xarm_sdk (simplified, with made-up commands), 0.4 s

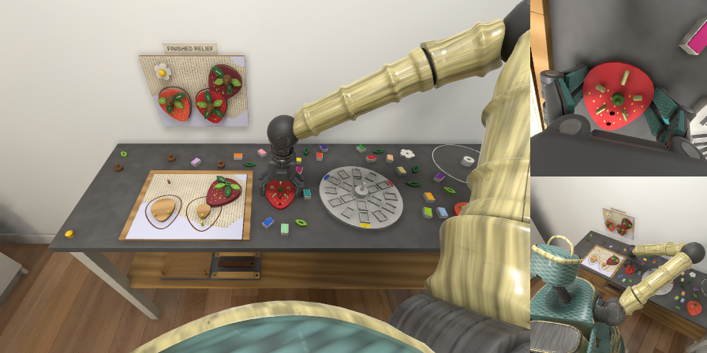R 590 -271 7, 0 -1 -100, -43 -90 1, 99. Base. Head -22 46. Camera 125 -31 611, 64 -26 -72, -37 -93 0
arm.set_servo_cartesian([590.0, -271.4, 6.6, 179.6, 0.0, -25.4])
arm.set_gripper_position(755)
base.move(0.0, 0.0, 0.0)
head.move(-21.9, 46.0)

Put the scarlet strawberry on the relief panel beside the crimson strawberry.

arm.set_servo_cartesian([590.2, -271.2, 24.5, 179.6, -0.1, -25.4])
arm.set_gripper_position(680)
